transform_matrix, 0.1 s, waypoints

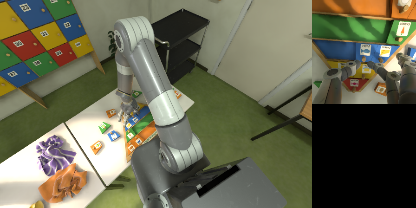R 488 80 65, 0 0 -100, -32 95 0, 18, tips 0 -21 176, 30 98 175, 0 20 178, -30 97 175. Base. Camera 1 126 945, 47 -24 -85, -45 -89 0
matrix: -0.948 -0.317 0.002 0.488 -0.317 0.948 -0.001 0.080 -0.001 -0.002 -1.000 0.065; gripper: 0.018; thumb: 0.000 -0.021 0.176; index: 0.030 0.098 0.175; middle: 0.000 0.020 0.178; ring: -0.030 0.097 0.175
base: 0.000 0.000 0.000

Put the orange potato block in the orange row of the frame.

matrix: -0.883 -0.469 0.002 0.502 -0.469 0.883 -0.001 0.102 -0.001 -0.002 -1.000 0.085; gripper: 0.030; thumb: 0.000 -0.028 0.176; index: 0.030 0.115 0.165; middle: 0.000 0.026 0.178; ring: -0.030 0.114 0.165
